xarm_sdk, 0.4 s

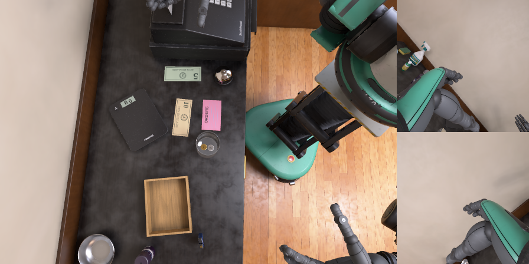R 401 -429 556, 95 33 0, 33 -94 -3, 96, tips 15 -12 123, 21 106 124, 4 106 125, -13 107 122, -28 104 102. L 498 59 518, -5 -100 -5, -100 4 1, 96, tips 15 12 123, 21 -106 124, 4 -106 125, -13 -107 122, -28 -104 102. Camera 586 -147 1005, -11 -14 -98, -74 67 -1
right.set_servo_cartesian([400.8, -429.4, 556.4, -97.1, -88.1, -63.8])
right.set_gripper_position(850)
right.move_thumb(14.9, -12.0, 123.1)
right.move_index(21.1, 105.6, 124.2)
right.move_middle(3.9, 106.3, 125.3)
right.move_ring(-12.5, 106.7, 121.6)
right.move_little(-28.1, 104.4, 102.2)
left.set_servo_cartesian([497.6, 58.8, 518.0, 170.5, -87.3, -83.0])
left.set_gripper_position(850)
left.move_thumb(15.1, 12.0, 123.1)
left.move_index(21.1, -105.6, 124.2)
left.move_middle(4.0, -106.2, 125.3)
left.move_ring(-12.6, -106.9, 121.5)
left.move_little(-28.1, -104.4, 102.2)

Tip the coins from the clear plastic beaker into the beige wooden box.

right.set_servo_cartesian([401.1, -429.5, 555.7, -97.2, -88.1, -63.8])
left.set_servo_cartesian([498.4, 59.4, 517.1, 168.3, -87.2, -80.9])
